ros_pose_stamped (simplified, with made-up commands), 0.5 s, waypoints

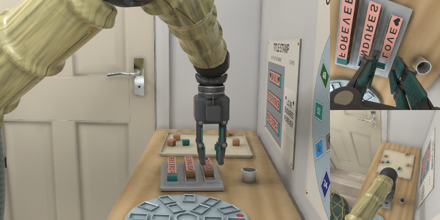R 648 -273 872, 0 -1 -100, 89 -46 1, 30. Camera 147 -1005 1150, 45 87 -18, 89 -46 -1
pose: {position: {x: 0.6483, y: -0.2735, z: 0.8715}, orientation: {x: 0.853, y: 0.521, z: -0.001, w: 0.006}}
gripper: {position: 0.0304}

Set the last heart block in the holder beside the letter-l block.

pose: {position: {x: 0.7713, y: -0.1365, z: 0.8816}, orientation: {x: 0.861, y: 0.509, z: -0.004, w: 0.005}}
